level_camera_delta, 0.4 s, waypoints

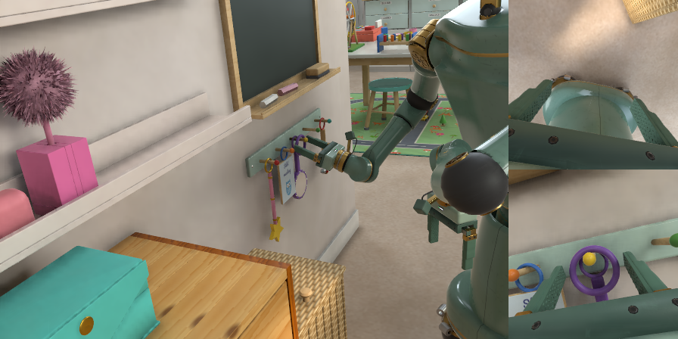R 97 542 1541, -81 -34 47, 50 0 87, 81. L 356 617 958, 0 100 0, -26 0 97, 110. Camera 1167, -4 37 93, 99 12 0

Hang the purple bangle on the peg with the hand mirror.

R508503494500500500500 L500500500
